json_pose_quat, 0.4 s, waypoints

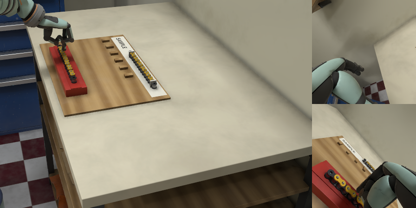R 381 -395 895, 15 -6 -99, 91 -39 16, 0, tips 18 37 68, 14 40 105, 5 37 62. L 466 -56 1175, 0 0 -100, -100 0 0, 81, tips 13 10 103, 18 -89 104, 3 -90 105. Camera -212 -1378 1426, 59 60 -54, 73 -69 4
{"right": {"position": [0.381, -0.395, 0.895], "rotation": [0.067, 0.831, 0.550, 0.045], "gripper": 0.000, "thumb": [0.018, 0.037, 0.068], "index": [0.014, 0.040, 0.105], "middle": [0.005, 0.037, 0.062]}, "left": {"position": [0.466, -0.056, 1.175], "rotation": [0.000, 0.707, -0.707, -0.001], "gripper": 0.081, "thumb": [0.013, 0.010, 0.103], "index": [0.018, -0.089, 0.104], "middle": [0.003, -0.090, 0.105]}}

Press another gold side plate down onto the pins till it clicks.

{"right": {"position": [0.371, -0.418, 0.890], "rotation": [0.064, 0.829, 0.554, 0.044], "middle": [0.005, 0.036, 0.062]}}
